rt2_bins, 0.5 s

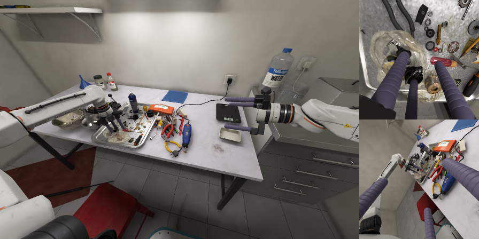R 562 -87 1027, 25 94 -25, 95 -29 -13, 116. L 563 521 777, 3 -12 -99, 43 -89 12, 58. Camera 135 18 1314, 74 17 -65, 23 -97 0

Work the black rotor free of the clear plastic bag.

0 128 128 128 128 128 128 0 127 127 128 130 129 121 115
